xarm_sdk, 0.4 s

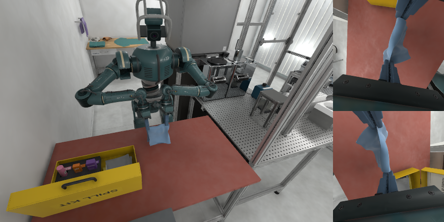R 400 -146 198, 32 6 -95, 95 -1 32, 3. L 401 -27 201, 32 -7 -95, -95 1 -32, 2. Base. Camera 1075 -289 843, -75 29 -60, 33 94 4
right.set_servo_cartesian([399.9, -145.8, 197.6, 161.5, -3.3, 90.7])
right.set_gripper_position(21)
left.set_servo_cartesian([401.4, -26.6, 201.4, -161.5, -3.6, -91.6])
left.set_gripper_position(19)
base.move(0.0, 0.0, 0.0)

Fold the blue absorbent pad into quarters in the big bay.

right.set_servo_cartesian([409.5, -149.6, 204.4, 160.3, -2.9, 97.1])
right.set_gripper_position(41)
left.set_servo_cartesian([396.3, -30.5, 208.5, -160.0, -4.0, -85.4])
left.set_gripper_position(39)
